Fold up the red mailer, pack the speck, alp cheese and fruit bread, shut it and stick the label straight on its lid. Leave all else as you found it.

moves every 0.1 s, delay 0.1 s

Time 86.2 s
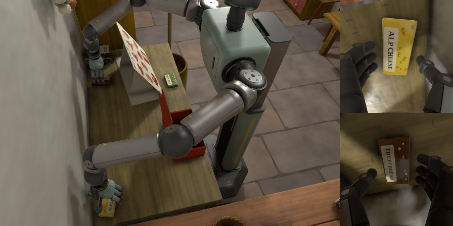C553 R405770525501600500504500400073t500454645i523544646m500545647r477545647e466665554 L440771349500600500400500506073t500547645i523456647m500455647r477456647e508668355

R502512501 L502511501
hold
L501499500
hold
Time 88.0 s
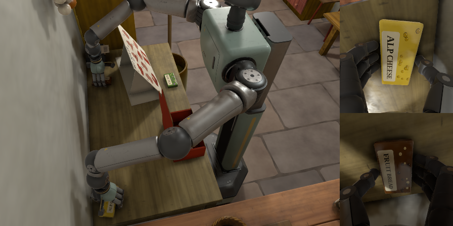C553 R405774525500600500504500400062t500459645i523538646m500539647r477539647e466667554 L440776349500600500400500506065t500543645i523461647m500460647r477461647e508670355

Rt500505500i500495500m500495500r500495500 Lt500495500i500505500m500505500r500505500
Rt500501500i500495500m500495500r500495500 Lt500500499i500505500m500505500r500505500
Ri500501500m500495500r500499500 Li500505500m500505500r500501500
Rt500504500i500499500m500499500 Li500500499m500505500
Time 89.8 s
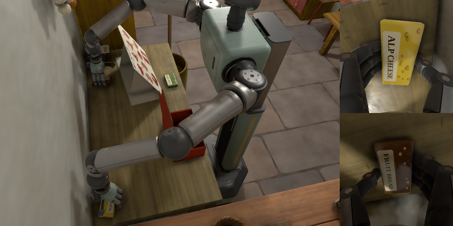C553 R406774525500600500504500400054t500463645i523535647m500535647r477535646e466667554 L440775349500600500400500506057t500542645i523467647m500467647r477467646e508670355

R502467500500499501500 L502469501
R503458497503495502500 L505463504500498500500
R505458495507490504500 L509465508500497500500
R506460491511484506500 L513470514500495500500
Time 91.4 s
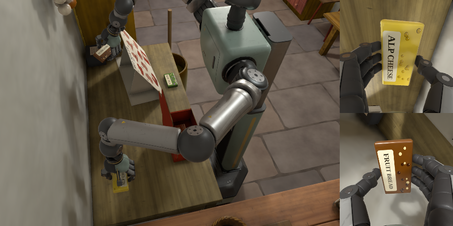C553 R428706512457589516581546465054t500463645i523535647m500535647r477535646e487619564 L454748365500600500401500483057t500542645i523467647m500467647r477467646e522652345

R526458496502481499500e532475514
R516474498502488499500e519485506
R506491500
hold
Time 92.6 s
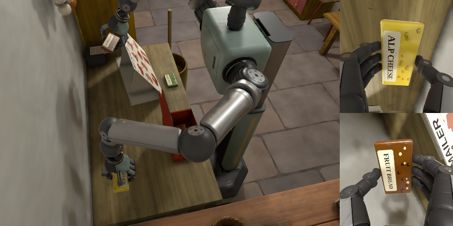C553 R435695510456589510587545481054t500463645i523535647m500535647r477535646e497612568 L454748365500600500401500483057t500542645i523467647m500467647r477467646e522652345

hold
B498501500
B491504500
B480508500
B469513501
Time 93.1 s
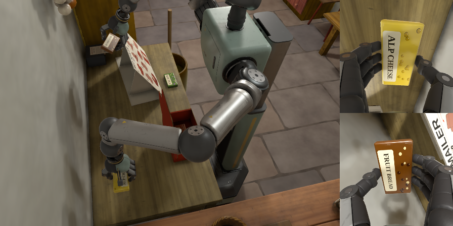C553 R436695510456589510587545481054t500463645i523535647m500535647r477535646e501612567 L456749365500600500401500483057t500542645i523467647m500467647r477467646e526652344

B461517501
B453520501
B447522502
B442525502
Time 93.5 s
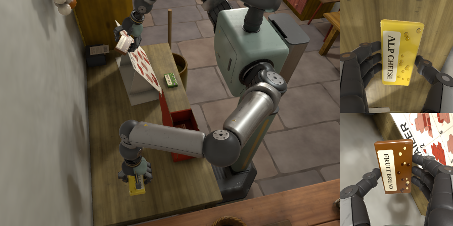C553 R457694506455589509587546482054t500463645i523535647m500535647r477535646e522612563 L477748360499600500401499483057t500542645i523467647m500467647r477467646e549652339

B441525501
B441525501
B440525502
R502499501 B445524502
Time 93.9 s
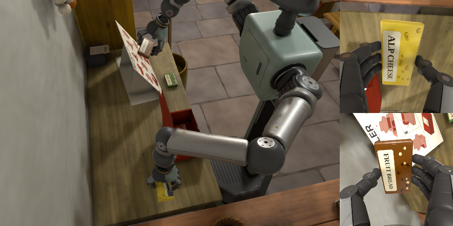C553 R488694499455589509587546482054t500463645i523535647m500535647r477535646e549612557 L509748353500600500402499482057t500542645i523467647m500467647r477467646e577652334

B448522501
B455520501
B462516501
B471512501
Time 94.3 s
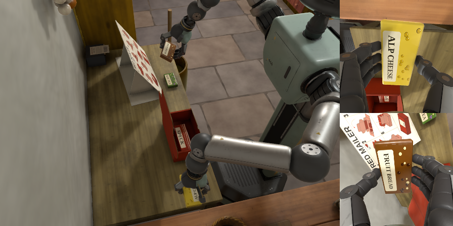C553 R508694494455589509587546483054t500463645i523535647m500535647r477535646e571612552 L529748349499600500402499482057t500542645i523467647m500467647r477467646e599652329

Ri500496499m500497500r500497500 B482508500
B492504500
hold
hold
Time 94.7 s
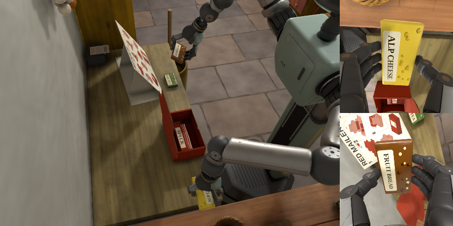C553 R515695493455589509587546483055t500463645i523535646m500535647r477535647e576612551 L536748347500600500402499482057t500542645i523467647m500467647r477467646e604652328

hold
hold
hold
hold
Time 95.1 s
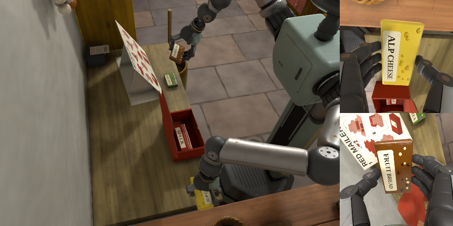C553 R515695493455589509587545483055t500463645i523535646m500535647r477535647e576612551 L536748348500600500402500482057t500542645i523467647m500467647r477467646e604652328

hold
hold
hold
R501515499500496496500 L501498524500499500500
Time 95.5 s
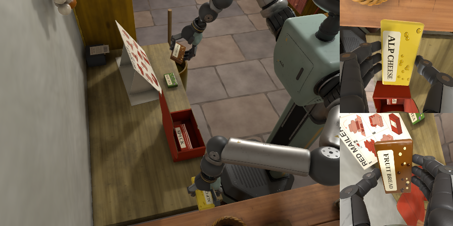C553 R515695493455589509587545483055t500463645i523535646m500535647r477535647e576612551 L536748348500600500402500482057t500542645i523467647m500467647r477467646e604652328

R501530497500492491500 L501497548
R499537497500491490500 L500497558500499500500e479493519
R498537497500491490500 L500498558500498500500e477489523
R499537497500491490500 L500498557500498500500e476492525
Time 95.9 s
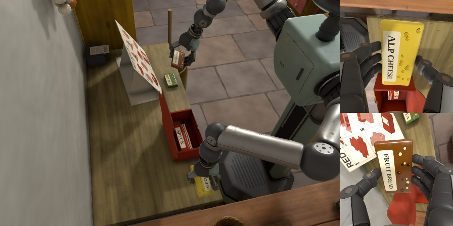C553 R514708491466594505594534493055t500463645i523535646m500535647r477535647e569619550 L536748367500600500402500480057t500542645i523467647m500467647r477467646e597650335

R500535496500491490500 L500498555
R500535495500491490500e479527495 L499498553500499500500
R500536495500491490500e478529493 L496498553
R499537495500491490500e478531492 L491499552501499500500
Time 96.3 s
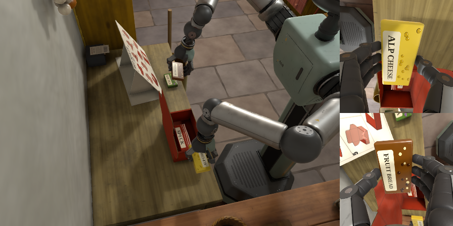C553 R514724489481598502598519506055t500463645i523535646m500535647r477535647e561629548 L536748391500600499402500478057t500542645i523467647m500467647r477467646e586649347

R499536495500491490500e480529489 L488500550
R500536495500491490500e483523485 L486500549
R500533495500492491500 L486499549e479495546
R500519497499495495500 L486500547e481496549
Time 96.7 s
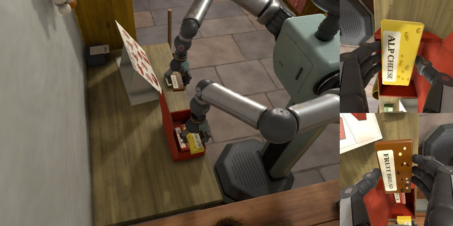C553 R513743487498600500598502521054t500463645i523535646m500535647r477535647e553639542 L529748416500600500403500477057t500542645i523467647m500467647r477467646e576649365

R501506499499498498500 L487499545e484501546
R502498500 L493499528
L499498509
hold
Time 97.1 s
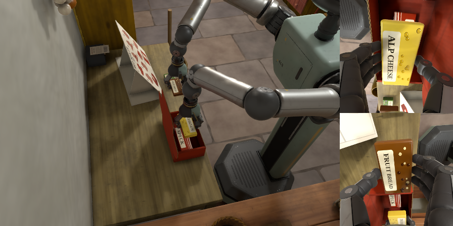C553 R513745487500600499597500522054t500463645i523535646m500535647r477535647e552640542 L525748429500600500403500477057t500542645i523467647m500467647r477467646e572649377

hold
hold
L501499500
L500500500
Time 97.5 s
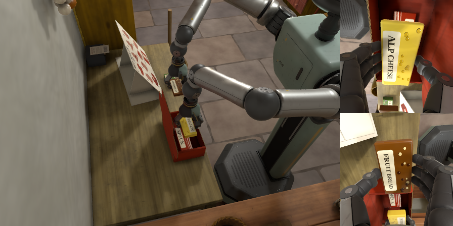C553 R513744486500600500597500522054t500463645i523535646m500535647r477535647e552640542 L525748428500600500403500477057t500542645i523467647m500467647r477467646e572649377

L500500498
R501499499
hold
hold
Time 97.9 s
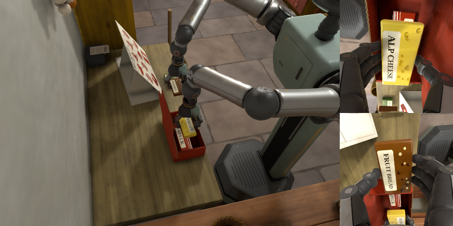C553 R513745487500600499597500522054t500463645i523535646m500535647r477535647e552640542 L525749428500600500403500477057t500542645i523467647m500467647r477467646e572649377

hold
L493507498
L485517497
L489526497
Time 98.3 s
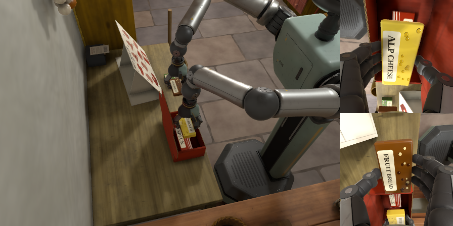C553 R513744487500600499597500522054t500463645i523535646m500535647r477535647e552640542 L522751428500600500403500477057t500542645i523467647m500467647r477467646e571652379

L496531498
L501532499
L503529500
L502521499
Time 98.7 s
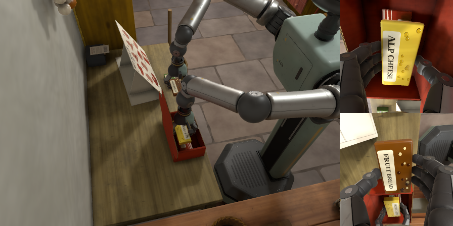C553 R513745486500600500597500522054t500463645i523535646m500535647r477535647e552640542 L520766427500600500403500477057t500542645i523467647m500467647r477467646e569661381

L502515499
R501498499 L501507499
hold
hold
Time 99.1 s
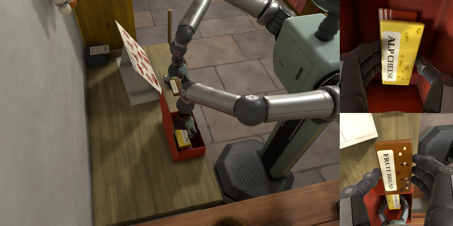C553 R513744486500600499597500522054t500463645i523535646m500535647r477535647e552640542 L520771427500600500403500477057t500542645i523467647m500467647r477467646e569664382

hold
Lt500497499i500502499m500501500r500501500
Lt500499500i500500501m500500501r500500501
L501498499t500501500i500499500m500499500r500499500
L501495499i500499500
L502482500t500501500m500499499r500499499
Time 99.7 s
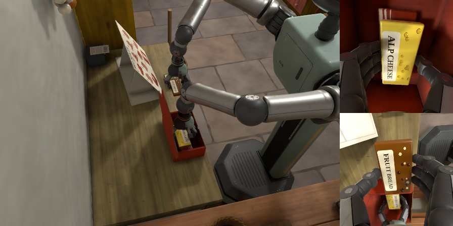C553 R513744486500600499597500522054t500463645i523535646m500535647r477535647e552640542 L520769427500600500403500477059t500543645i523466647m500466647r477466647e569663382

R503499496 L502468500t500502500i500499500m500498500r500498500
R506500477 L504461500t500504500i500496500m500496500r500496500
R510501456 L508462498t500503500i500493500m500494500r500494500e505475495
R512502445 L513467489t500501500
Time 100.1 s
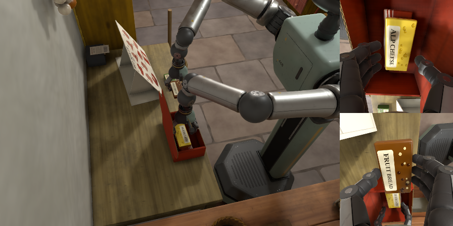C553 R515745474500600500597500522054t500463645i523535646m500535647r477535647e550641535 L522753427499600500403499478066t500545645i523461647m500461647r477461646e571654379

R512502445 L519474475t500498500m500496500
R512502445 L521484460r500498500
R511502447 L520494450
R511502447e497506451 L520498445
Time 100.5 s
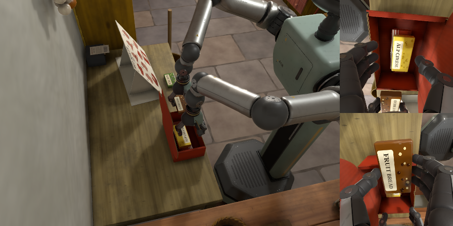C553 R519747450500600500597500522054t500463645i523535646m500535647r477535647e546643516 L530748408499600500403499477067t500544645i523459647m500459647r477459646e578648362

R511501447e500506449 L521499444
R511501448e503507450 L522501447
R510501452 L524502448
R507500471 L526504449e530500465
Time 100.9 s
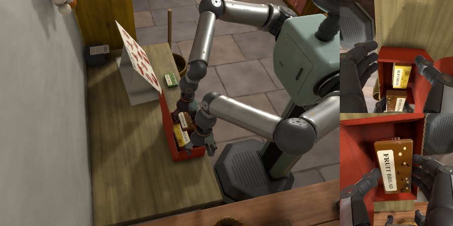C553 R523748430500600500597500522054t500463645i523535646m500535647r477535647e547646495 L538749387500600501403500477067t500544645i523459647m500459647r477459646e590647343

R503499491 L526504452
R500498502 L516502473
L506500493
hold
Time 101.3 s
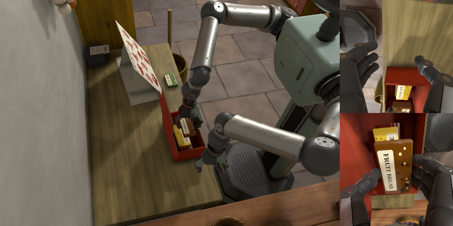C553 R523748428500600500597500522054t500463645i523535646m500535647r477535647e547646493 L545750374500600501403500477067t500544645i523459647m500459647r477459646e600647333

hold
hold
hold
hold
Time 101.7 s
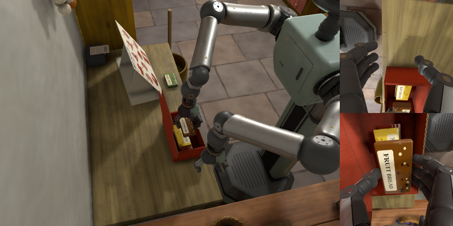C553 R523748428500600500597500522054t500463645i523535646m500535647r477535647e547646493 L545750374500600500403500477067t500544645i523459647m500459647r477459646e600647333

R502498501 L501498502
L501498502
hold
hold
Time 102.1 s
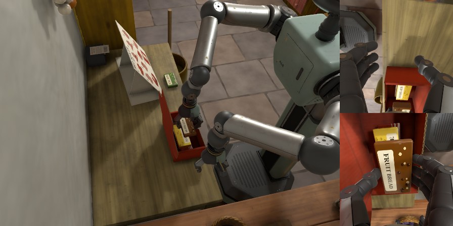C553 R524747428500600500597500522054t500463645i523535646m500535647r477535647e547646493 L545750374500600500403500477067t500544645i523459647m500459647r477459646e600647333

hold
R493511499500499500500
R487523498
R491530499
R497533501
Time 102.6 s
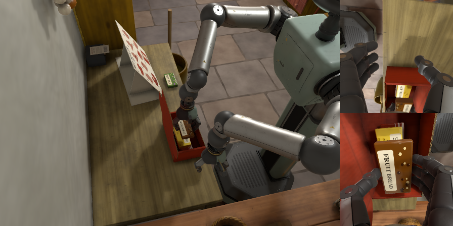C553 R520756427500600500597500523054t500463645i523535646m500535647r477535647e547652489 L545750374500600500403500477067t500544645i523459647m500459647r477459646e600647333

R501527501
R502518502
R501507501
R501501501
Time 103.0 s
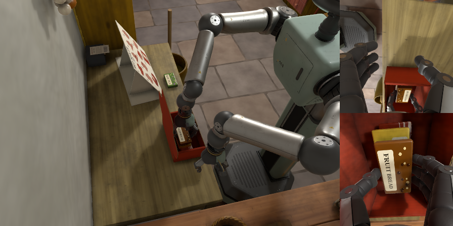C553 R520765427500600500597500523054t500463645i523535646m500535647r477535647e546658488 L545750374500600500403500477067t500544645i523459647m500459647r477459646e600647333

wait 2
Rt500503500i500498500m500498500r500498500
R501499501t500499500i500499500m500499500r500499500
Ri500501500m500501500r500501500
R501496501t500499500
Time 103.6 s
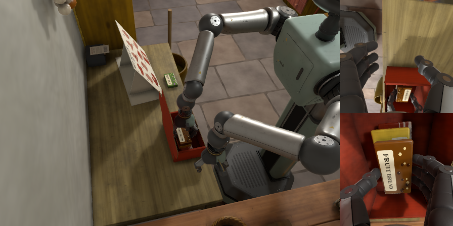C553 R520765427500600500597500523056t500461645i523535646m500535647r477535647e546658488 L545750374500600500403500477067t500544645i523459647m500459647r477459646e600647333

R501482502i500502500m500502500r500502500
R502467502t500499500m500502500r500502500
R509460504t500497500i500504500m500504500r500504500
R515464505
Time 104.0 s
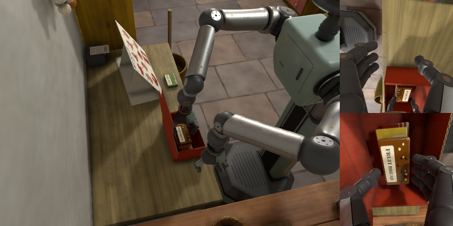C553 R521753427500600500597500523059t500461645i523537646m500538647r477537647e547650491 L545750374500600500403500477067t500544645i523459647m500459647r477459646e600647333

R510478504
R504492502
hold
hold
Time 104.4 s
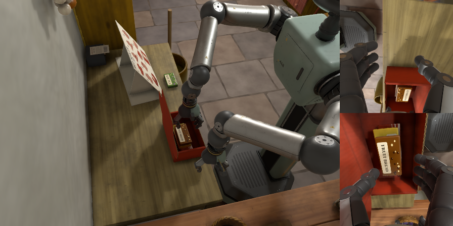C553 R523748428500600500597500523063t500459645i523540646m500540647r477540647e547647493 L545750374500600500403500477067t500544645i523459647m500459647r477459646e600647333

hold
hold
hold
R501499502
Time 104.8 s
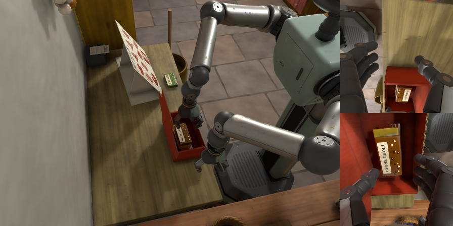C553 R524748428500600500597500523063t500459645i523540646m500540647r477540647e547647493 L545750374500600500403500477067t500544645i523459647m500459647r477459646e600647333

hold
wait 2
R505501504496501501500t500504500i500497501m500496500r500496500e498499512 L496493500510486494500t500496500i500503500m500504500r500504500
R509502507491501501500t500502500i500499501m500499500r500499500 L490486498520472489500t500495500i500505500m500505500r500505500
R510502508489501501500t500506499i500497500m500497499r500497499 L488484497524467487500t500495500m500505500r500505500
